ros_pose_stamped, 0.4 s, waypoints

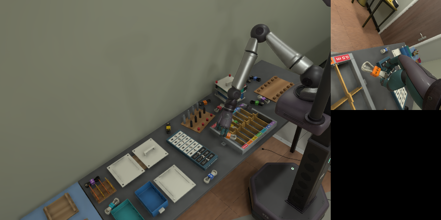R 309 372 129, 18 12 -98, -50 86 1, 22, tips 15 29 124, 24 66 125, 6 66 124, -10 42 56, -22 42 51. Base. Camera -389 1202 1298, 63 -41 -66, -63 -77 -12
pose: {position: {x: 0.3087, y: 0.3719, z: 0.1285}, orientation: {x: -0.258, y: 0.960, z: 0.034, w: 0.103}}
gripper: {position: 0.0217}
thumb: {thumb_x: 0.0149, thumb_y: 0.0294, thumb_z: 0.1239}
index: {index_x: 0.0236, index_y: 0.0663, index_z: 0.1250}
middle: {middle_x: 0.0056, middle_y: 0.0660, middle_z: 0.1245}
ring: {ring_x: -0.0100, ring_y: 0.0423, ring_z: 0.0558}
little: {little_x: -0.0220, little_y: 0.0419, little_z: 0.0506}
base: {forward: 0.0000, left: 0.0000, turn_left: 0.000}

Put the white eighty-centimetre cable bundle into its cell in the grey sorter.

pose: {position: {x: 0.3905, y: 0.2757, z: 0.1291}, orientation: {x: -0.004, y: 0.977, z: 0.016, w: 0.211}}
gripper: {position: 0.0074}
thumb: {thumb_x: 0.0180, thumb_y: 0.0545, thumb_z: 0.1146}
index: {index_x: 0.0217, index_y: 0.0519, index_z: 0.1203}
middle: {middle_x: 0.0061, middle_y: 0.0540, middle_z: 0.1197}
ring: {ring_x: -0.0105, ring_y: 0.0418, ring_z: 0.0565}
little: {little_x: -0.0216, little_y: 0.0419, little_z: 0.0505}
base: {forward: 0.0001, left: 0.0000, turn_left: 0.000}
